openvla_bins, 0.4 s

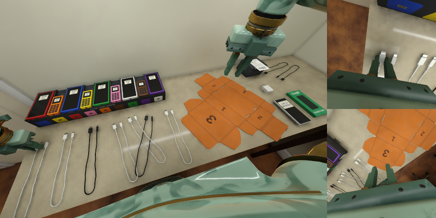R 232 -125 365, 0 56 83, 97 20 -13, 24. L -562 169 481, 0 55 84, 97 -22 15, 15. Base. Camera 1264, 0 -56 -83

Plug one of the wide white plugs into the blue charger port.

128 128 128 128 128 128 56 128 122 121 128 128 128 14 128 128 128
